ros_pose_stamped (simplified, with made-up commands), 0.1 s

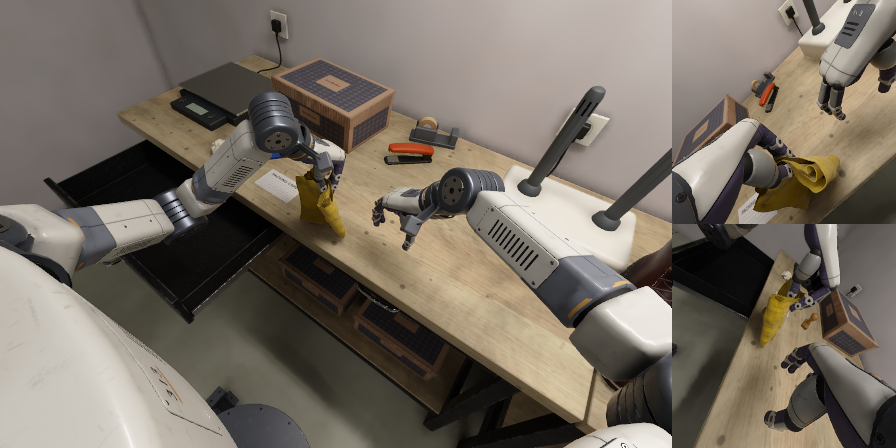R 573 -46 993, 0 0 -100, 26 97 0, 67, tips 15 6 125, 21 88 126, 4 88 125, -9 33 67, -20 35 61. L 558 119 1035, 0 0 -100, -99 17 0, 0, tips 15 -37 125, 25 -49 125, 7 -50 127, -10 -43 56, -22 -42 51. Base. Camera 166 -186 1510, 52 37 -77, 61 -79 3
right_pose: {position: {x: 0.5728, y: -0.0459, z: 0.9933}, orientation: {x: 0.129, y: 0.992, z: 0.000, w: 0.001}}
right_gripper: {position: 0.0674}
right_thumb: {thumb_x: 0.0150, thumb_y: 0.0056, thumb_z: 0.1245}
right_index: {index_x: 0.0211, index_y: 0.0880, index_z: 0.1257}
right_middle: {middle_x: 0.0043, middle_y: 0.0879, middle_z: 0.1252}
right_ring: {ring_x: -0.0093, ring_y: 0.0333, ring_z: 0.0675}
right_little: {little_x: -0.0199, little_y: 0.0345, little_z: 0.0605}
left_pose: {position: {x: 0.5577, y: 0.1188, z: 1.0355}, orientation: {x: -0.646, y: 0.763, z: 0.000, w: 0.001}}
left_gripper: {position: 0.0000}
left_thumb: {thumb_x: 0.0145, thumb_y: -0.0368, thumb_z: 0.1255}
left_index: {index_x: 0.0246, index_y: -0.0487, index_z: 0.1250}
left_middle: {middle_x: 0.0072, middle_y: -0.0501, middle_z: 0.1266}
left_ring: {ring_x: -0.0100, ring_y: -0.0432, ring_z: 0.0558}
left_little: {little_x: -0.0218, little_y: -0.0416, little_z: 0.0507}
base: {forward: 0.0000, left: 0.0000, turn_left: 0.000}

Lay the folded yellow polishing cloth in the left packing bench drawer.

right_pose: {position: {x: 0.5728, y: -0.0457, z: 0.9930}, orientation: {x: 0.129, y: 0.992, z: 0.000, w: 0.001}}
right_thumb: {thumb_x: 0.0149, thumb_y: 0.0050, thumb_z: 0.1245}
right_middle: {middle_x: 0.0043, middle_y: 0.0879, middle_z: 0.1253}
right_ring: {ring_x: -0.0097, ring_y: 0.0336, ring_z: 0.0667}
right_little: {little_x: -0.0193, little_y: 0.0347, little_z: 0.0602}
left_pose: {position: {x: 0.5485, y: 0.1205, z: 1.0465}, orientation: {x: -0.605, y: 0.796, z: 0.000, w: 0.001}}
left_thumb: {thumb_x: 0.0157, thumb_y: -0.0519, thumb_z: 0.1208}
left_index: {index_x: 0.0223, index_y: -0.0427, index_z: 0.1225}
left_middle: {middle_x: 0.0053, middle_y: -0.0424, middle_z: 0.1228}
left_ring: {ring_x: -0.0101, ring_y: -0.0434, ring_z: 0.0556}
left_little: {little_x: -0.0215, little_y: -0.0416, little_z: 0.0507}
base: {forward: 0.0000, left: 0.0002, turn_left: 0.000}
